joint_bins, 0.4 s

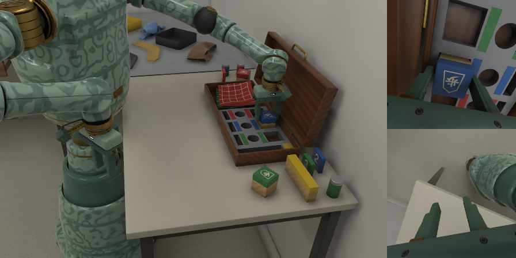R joints 97 77 -118 138 -135 86 -30, 291 -305 945, -1 0 -100, -94 34 1, 40. L joints 75 17 -85 37 -128 88 -63, 608 234 860, 0 1 -100, -85 -53 0, 62. Torso joints 379. Base. Camera 744 -876 1537, -29 77 -56, 93 36 1

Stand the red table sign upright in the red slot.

128 128 128 128 128 128 128 92 143 166 123 193 125 150 145 147 128 128 128 128
